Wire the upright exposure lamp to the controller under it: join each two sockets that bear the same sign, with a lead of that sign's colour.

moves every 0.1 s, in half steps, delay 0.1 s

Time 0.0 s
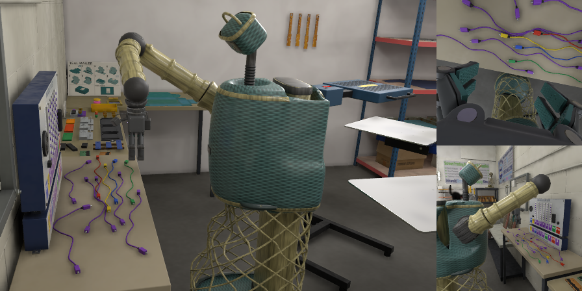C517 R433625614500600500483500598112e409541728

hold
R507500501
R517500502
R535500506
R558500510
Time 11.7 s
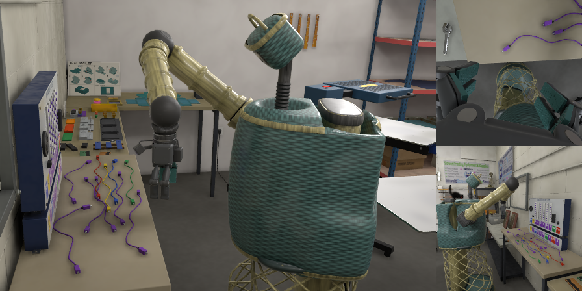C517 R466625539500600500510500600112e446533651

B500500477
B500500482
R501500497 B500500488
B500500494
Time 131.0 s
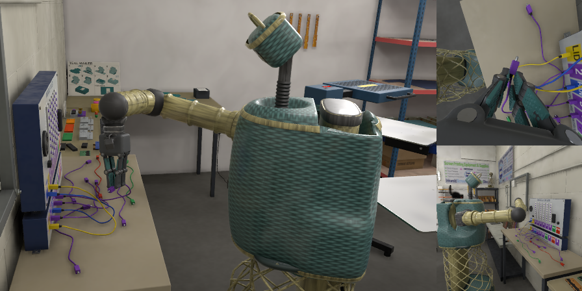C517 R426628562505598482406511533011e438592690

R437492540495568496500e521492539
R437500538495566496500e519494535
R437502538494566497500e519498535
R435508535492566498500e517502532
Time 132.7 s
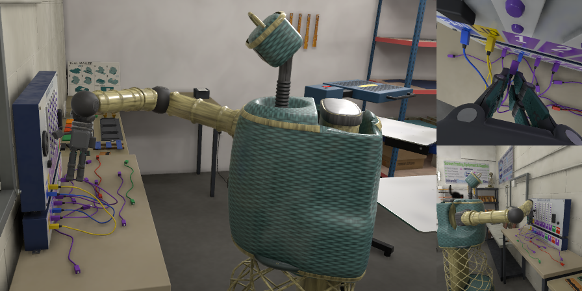C517 R391632576490596475476522594011e443592700

R482498496498498501500
R478500493e493504488
R479500495e492504486
R484500495501500502500e493502488
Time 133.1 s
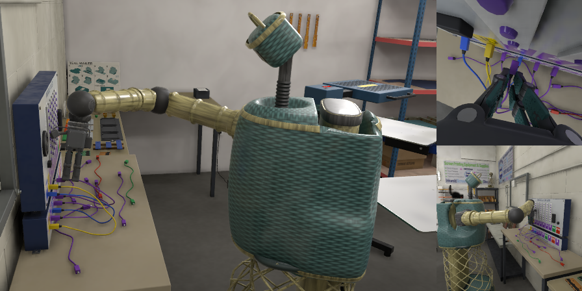C517 R387632575490596474475523594011e442593699

R489498497e495500491
R492500498
R489500497
R486500496
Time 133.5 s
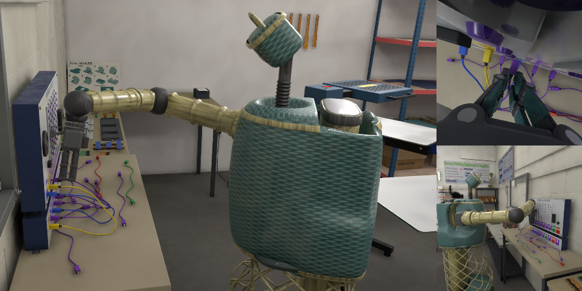C517 R385632574490596474474523594011e441593697

R486500494499502503500
R484502495
R481502494498500505500
hold
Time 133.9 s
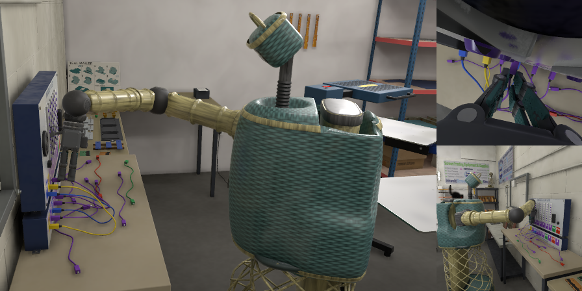C517 R384632574490596474475522594011e441593696

hold
hold
R496502497
R504502498
R505502502
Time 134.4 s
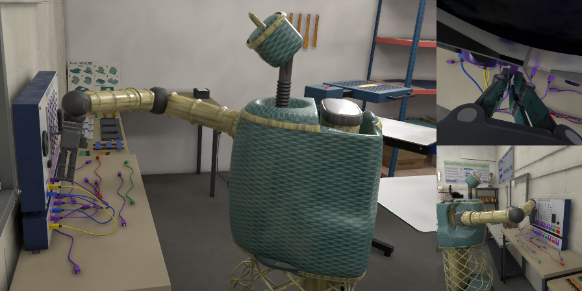C517 R384632574489596474474522594011e441592697

hold
hold
R502498499500500500500
hold
hold
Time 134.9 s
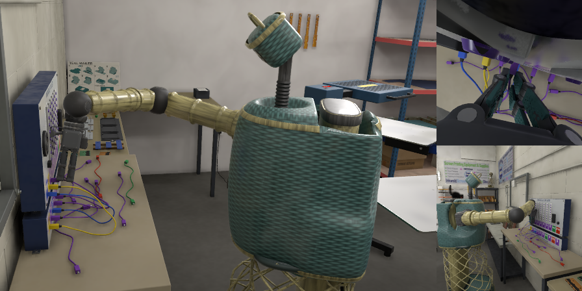C517 R384632574488596473474523594011e441592698

hold
R500500500
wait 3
R500500500500500500512
hold
hold
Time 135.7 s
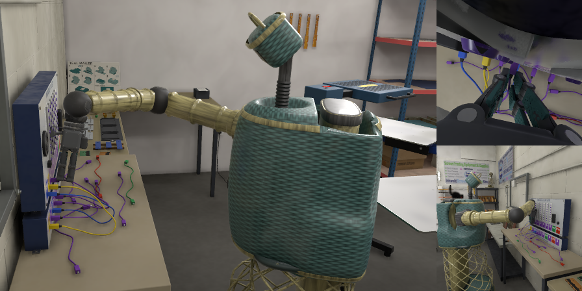C517 R384632574488596473474523594012e441592698

hold
R502498499
hold
hold
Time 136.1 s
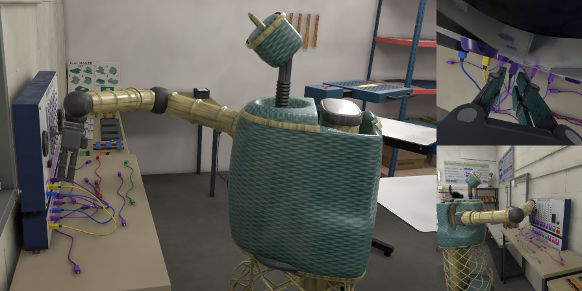C517 R384632574488596473474523594024e442592698

R502500499500500500495
R511494503502500499500
R524484507501502497500
R540470524502508499500e518484529
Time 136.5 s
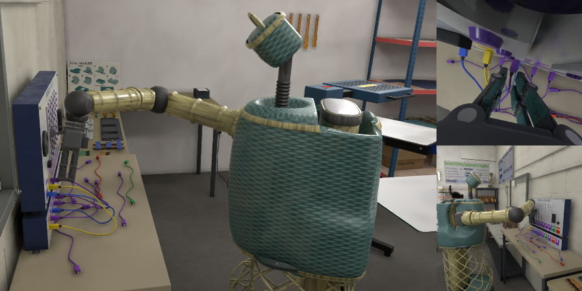C517 R386630575488596474475523594019e442591699

R549466544504516498500e528478544
R530480577505532497500e539474556
R504502605509548495500e545478562
R488522618511556494500e545490562
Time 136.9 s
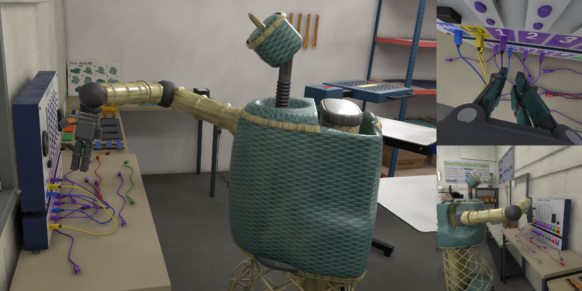C517 R392627590484597481497519598019e450586710

R485534617510556493500e543498559
R482546611510554493500e535510549
R480554608509554491500e533514546
R479558606507552492500e533514541
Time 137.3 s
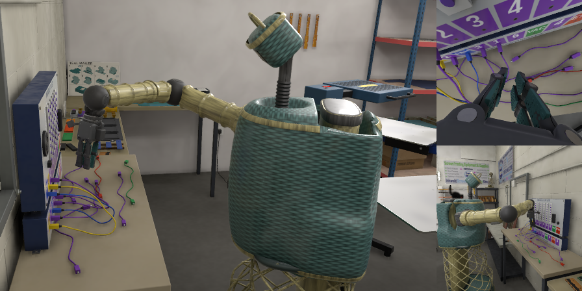C517 R389634611484598492532513594019e457587719

R479558606507552492500e533518541
R479556606507552492500e528524535
R478554604506550490500e526524532
R479556602504548491500e528522531
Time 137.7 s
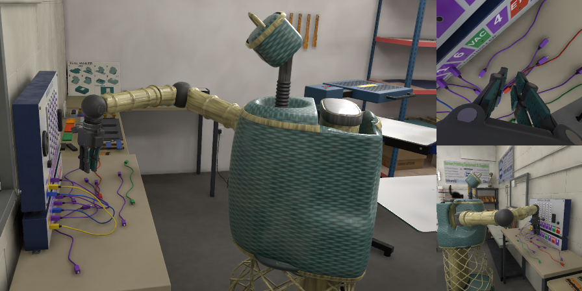C517 R385646634489599501566506575019e464591728

R479552597502546492500e526518527
R483546579503538494500e517518518
R485538558502528495500e511516512
R492530532501516497500e506512506
